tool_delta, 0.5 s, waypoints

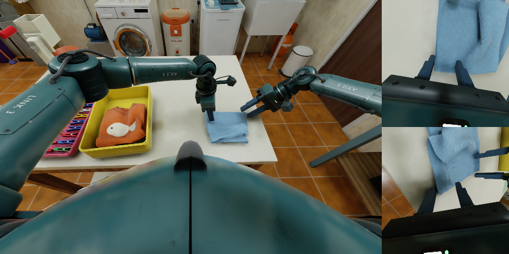R 233 444 389, -65 76 0, -76 -65 2, 45. L 86 449 385, 24 97 0, -9 2 -100, 46. Base. Head 0 55. Camera 1354, 0 82 57, 100 0 0

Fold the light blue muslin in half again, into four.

R499491478507498526501 L496498493497495496500 B500500500 E500500
